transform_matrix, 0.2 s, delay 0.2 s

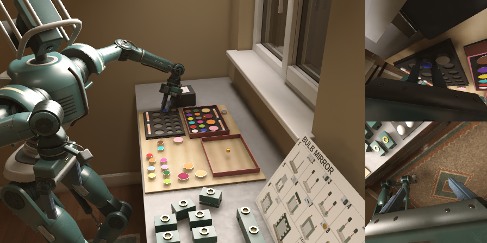R 322 -451 319, 0 0 -100, 0 -100 0, 110. L 281 573 39, -22 -46 -86, 90 -43 0, 28. Base. Camera 754 -1053 878, -20 86 -48, 98 21 -3
right matrix: 1.000 0.000 0.000 0.322 0.000 -1.000 0.000 -0.451 0.000 0.000 -1.000 0.319; gripper: 0.110
left matrix: 0.374 0.901 -0.221 0.281 0.777 -0.435 -0.456 0.573 -0.507 -0.001 -0.862 0.039; gripper: 0.028
base: 0.000 0.000 0.000

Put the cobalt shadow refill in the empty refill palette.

right matrix: 1.000 0.000 0.000 0.321 0.000 -1.000 0.000 -0.451 0.000 0.000 -1.000 0.319
left matrix: 0.374 0.901 -0.221 0.281 0.777 -0.435 -0.456 0.574 -0.507 -0.002 -0.862 0.043; gripper: 0.043
